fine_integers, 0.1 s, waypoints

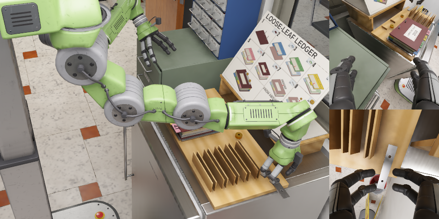R 626 -365 59, 0 0 -100, 97 26 0, 33, tips 18 -25 131, 18 25 130, -18 25 130, -18 -25 131. L 489 299 120, 35 -63 -69, -81 -58 12, 126, tips 18 74 147, 18 -74 147, -18 -74 147, -18 74 147. Base. Camera -52 -977 1015, 31 69 -65, 93 -37 5
62560,-36483,5906,-19115,-24930,-5,3344,1823,-2487,13084,1842,2456,13048,-1842,2506,13048,-1842,-2465,13075,48870,29919,12032,22798,-11004,8784,12610,1842,7399,14658,1842,-7409,14653,-1842,-7409,14653,-1842,7407,14654,0,0,0

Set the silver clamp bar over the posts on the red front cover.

62565,-36545,5474,-20867,-23468,4,3334,1822,-2493,13084,1842,2483,13058,-1842,2524,13078,-1842,-2492,13086,48826,30004,12026,22794,-11001,8784,12610,1842,7401,14657,1842,-7410,14652,-1842,-7410,14652,-1842,7409,14652,28,2,-2
